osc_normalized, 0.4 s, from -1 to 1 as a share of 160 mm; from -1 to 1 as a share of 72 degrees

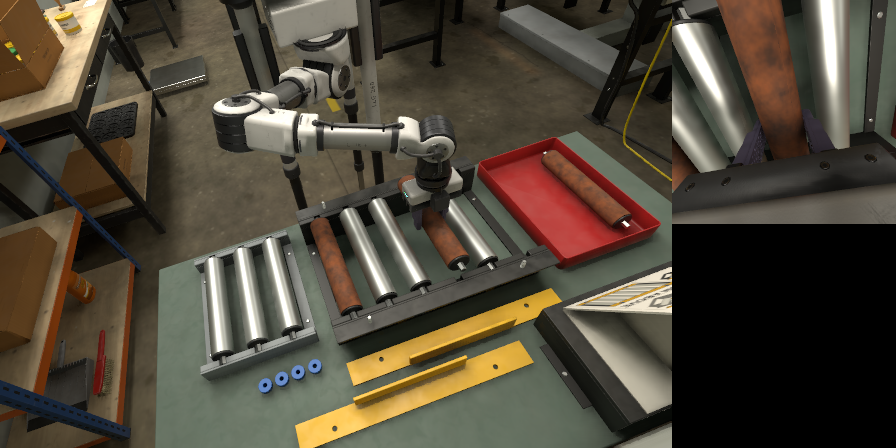R 659 95 121, -1 1 -100, -1 100 1, 47. Base. Camera 1137 -170 768, -65 8 -76, 28 95 -15

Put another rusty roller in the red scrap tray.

[-0.022, 0.589, 0.142, 0.000, 0.000, 0.000, 0.45, 0.000, 0.000, 0.000]
